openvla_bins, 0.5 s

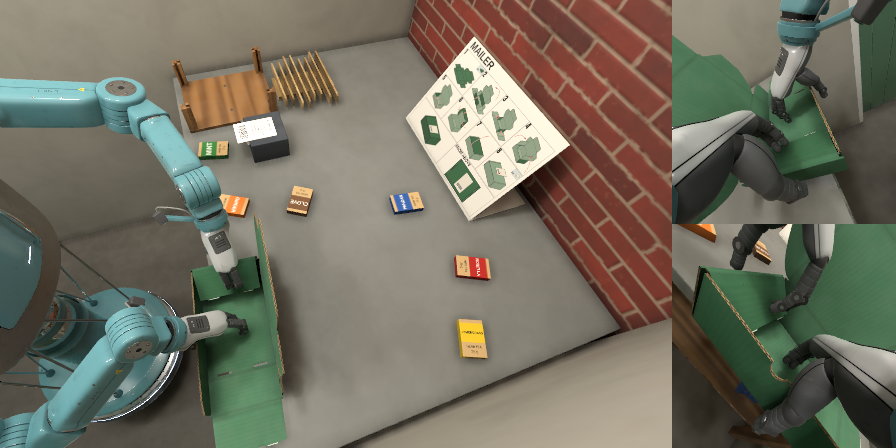R -267 251 785, -7 57 82, 90 -32 30, 88, tips 16 -3 124, 21 100 125, 4 101 125. L -259 107 813, -19 47 86, -55 -78 30, 59, tips 15 -10 125, 21 -84 126, 4 -84 125. Base. Camera 1617, 5 -50 -87

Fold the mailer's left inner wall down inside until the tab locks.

128 128 128 128 128 128 235 128 128 128 128 128 128 128 128 128 131 136 143 117 175 157 128 129 124 127 128 130 127 128 128 128 128 128 128
